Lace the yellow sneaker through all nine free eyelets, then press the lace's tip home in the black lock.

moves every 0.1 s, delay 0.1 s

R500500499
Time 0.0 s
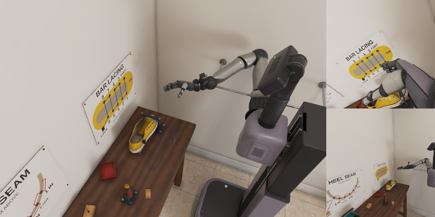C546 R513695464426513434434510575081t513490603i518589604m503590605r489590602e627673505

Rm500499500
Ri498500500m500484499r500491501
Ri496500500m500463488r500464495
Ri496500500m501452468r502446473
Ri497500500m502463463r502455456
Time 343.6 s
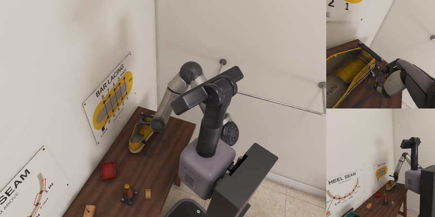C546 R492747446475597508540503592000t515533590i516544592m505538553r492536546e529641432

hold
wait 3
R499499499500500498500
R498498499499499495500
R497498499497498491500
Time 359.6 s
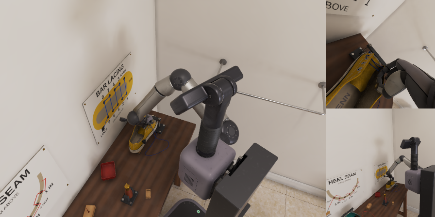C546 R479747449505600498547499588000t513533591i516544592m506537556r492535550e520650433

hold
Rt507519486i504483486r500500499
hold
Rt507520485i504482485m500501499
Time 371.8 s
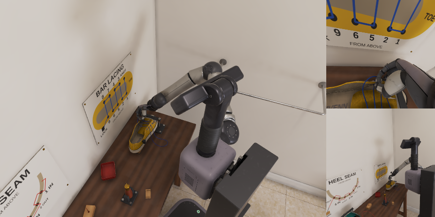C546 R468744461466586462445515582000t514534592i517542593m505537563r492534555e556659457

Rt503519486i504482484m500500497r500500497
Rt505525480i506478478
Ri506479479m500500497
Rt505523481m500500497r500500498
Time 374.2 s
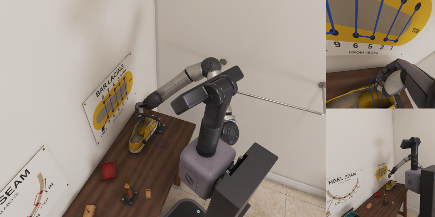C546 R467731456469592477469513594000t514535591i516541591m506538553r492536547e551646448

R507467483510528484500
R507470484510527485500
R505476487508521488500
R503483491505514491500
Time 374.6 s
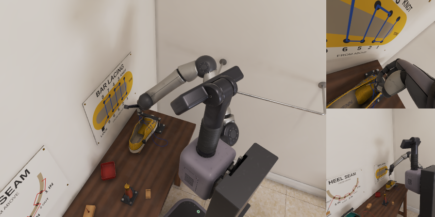C546 R470721451482598496501504600000t514535591i516541591m506538553r492536547e542637436

R502491495502508495500
R501496498
hold
hold
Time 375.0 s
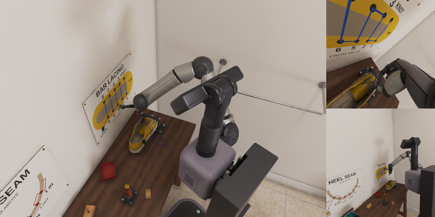C546 R471719451486599499509502600000t514535591i516541591m506538553r492536547e540636433

hold
hold
hold
hold
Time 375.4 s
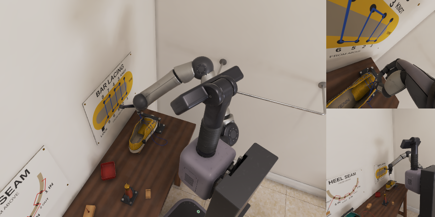C546 R471719451486599499508502600000t514535591i516541591m506538553r492536547e539636433

hold
hold
hold
hold
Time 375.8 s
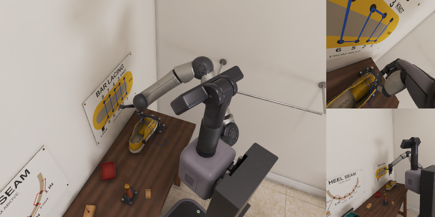C546 R471719451486599499508502600000t514535591i516541591m506538553r492536547e539636433

hold
hold
hold
hold
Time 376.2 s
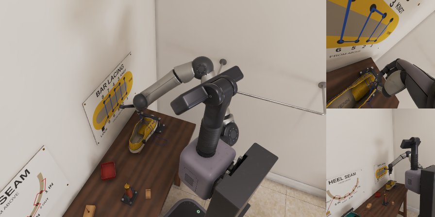C546 R471719451486599499508502600000t514535591i516541591m506538553r492536547e539636433

hold
hold
hold
hold
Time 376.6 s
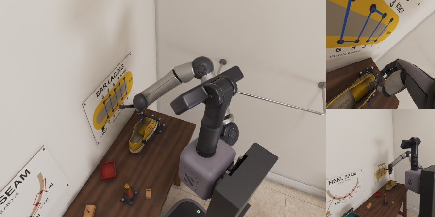C546 R471719451486599499508502600000t514535591i516541591m506538553r492536547e540636433

R503492495501501500500
R506483490501503501500
R511469482501506503500
R515460476500509504500
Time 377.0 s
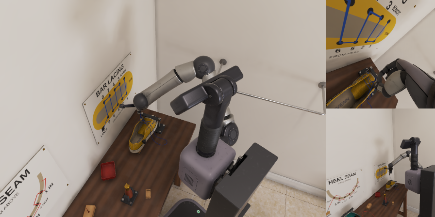C546 R472714448485599500512502599000t514535591i516541591m506538553r492536547e542634431

R518456472500510504500
R520460471500511503500e524486488
R522474471500512502500e517494497
R523491472500513501500e510501505
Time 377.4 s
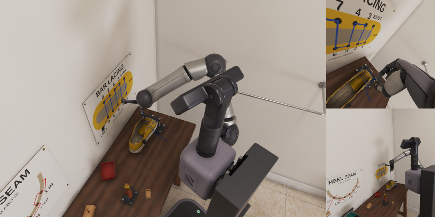C546 R479701438480598503524502597000t514535591i516541591m506538553r492536547e550629427

R526511472500514501500e501502504
R528527472500515500500
R528537472500515500500
R526542475500513500500
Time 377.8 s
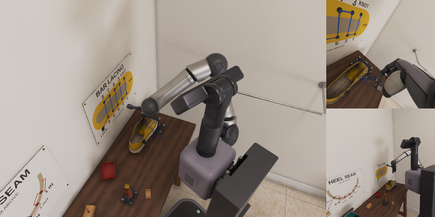C546 R489708429480598506541502591000t514535591i516541591m506538553r492536547e549629427

R522543479500511501500
R519542483500508501500
R515543486500506501500
R512544488501505501500
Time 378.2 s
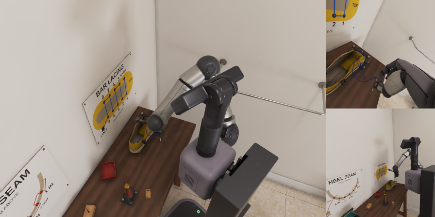C546 R496723422479597509551503586000t514535591i516541591m506538553r492536547e541630424

R510545489501504501500
R509545489501504502500
R509544490501504502500
R508541492501504503500
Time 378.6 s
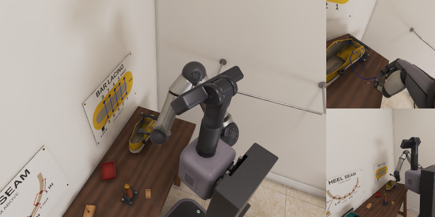C546 R499739419478597512555502583000t514535591i516541591m506538553r492536547e527636421

R505535496501504503500
R501529501502505504500e475517488
R497524505503506505500e479516490
R495522508503506505500e481519499
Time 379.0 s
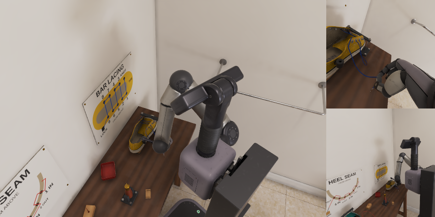C546 R500750419474595515560503580000t514535591i516541591m506538553r492536547e517642417

R493521509503505505500e484522510
R492520511503505504500e486525517
R492520512502504504500e489526519
R492519513502504504500e491523515
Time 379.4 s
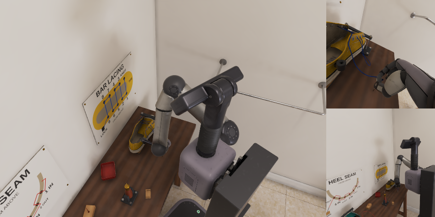C546 R497757423471593520564504576000t514535591i516541591m506538553r492536547e512650421

R492519513502503504500e491520509
R491518513503503503500e492521510
R491518513503503503500e494523514
R492518513502503503500e495523513
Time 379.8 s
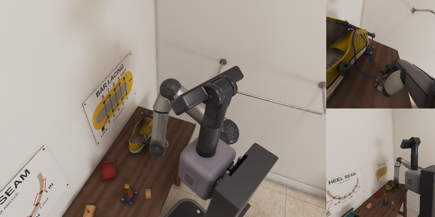C546 R494764428468592524567504574000t514535591i516541591m506538553r492536547e509658425

R493517512502503503500
R494513509
R496508505
R498503502501501501500
